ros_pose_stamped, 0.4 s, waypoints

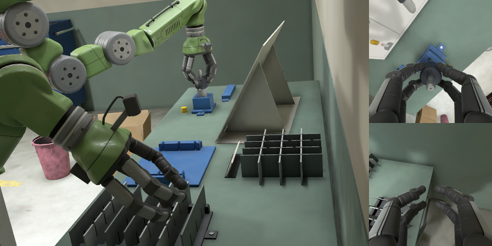R 599 -303 167, 69 16 -71, 23 -97 0, 17, tips 18 -16 146, 18 17 146, -18 17 146, -18 -17 146. L 433 615 106, 0 0 -100, -79 -62 0, 21, tips 19 18 145, 18 -18 146, -18 -18 146, -18 19 146. Base. Camera 798 -843 469, -27 91 -32, 96 25 -12
right_pose: {position: {x: 0.5990, y: -0.3026, z: 0.1673}, orientation: {x: -0.918, y: -0.108, z: -0.380, w: 0.043}}
right_gripper: {position: 0.0171}
right_thumb: {thumb_x: 0.0184, thumb_y: -0.0164, thumb_z: 0.1462}
right_index: {index_x: 0.0184, index_y: 0.0167, index_z: 0.1461}
right_middle: {middle_x: -0.0184, middle_y: 0.0167, middle_z: 0.1461}
right_ring: {ring_x: -0.0184, ring_y: -0.0167, ring_z: 0.1461}
left_pose: {position: {x: 0.4331, y: 0.6152, z: 0.1062}, orientation: {x: -0.899, y: 0.438, z: 0.001, w: 0.001}}
left_gripper: {position: 0.0208}
left_thumb: {thumb_x: 0.0195, thumb_y: 0.0185, thumb_z: 0.1455}
left_index: {index_x: 0.0184, index_y: -0.0184, index_z: 0.1456}
left_middle: {middle_x: -0.0184, middle_y: -0.0177, middle_z: 0.1457}
left_ring: {ring_x: -0.0184, ring_y: 0.0188, ring_z: 0.1458}
base: {forward: 0.0000, left: 0.0000, turn_left: 0.000}

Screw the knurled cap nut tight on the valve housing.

right_pose: {position: {x: 0.5991, y: -0.3026, z: 0.1671}, orientation: {x: -0.918, y: -0.107, z: -0.380, w: 0.043}}
right_gripper: {position: 0.0174}
right_thumb: {thumb_x: 0.0184, thumb_y: -0.0166, thumb_z: 0.1462}
right_index: {index_x: 0.0184, index_y: 0.0170, index_z: 0.1462}
right_middle: {middle_x: -0.0184, middle_y: 0.0170, middle_z: 0.1462}
right_ring: {ring_x: -0.0184, ring_y: -0.0170, ring_z: 0.1462}
left_pose: {position: {x: 0.4331, y: 0.6154, z: 0.1070}, orientation: {x: -0.631, y: 0.776, z: 0.001, w: 0.000}}
left_gripper: {position: 0.0060}
left_thumb: {thumb_x: 0.0187, thumb_y: -0.0004, thumb_z: 0.1371}
left_index: {index_x: 0.0184, index_y: 0.0105, index_z: 0.1314}
left_middle: {middle_x: -0.0184, middle_y: 0.0115, middle_z: 0.1314}
left_ring: {ring_x: -0.0184, ring_y: -0.0112, ring_z: 0.1312}
base: {forward: 0.0001, left: 0.0000, turn_left: 0.000}
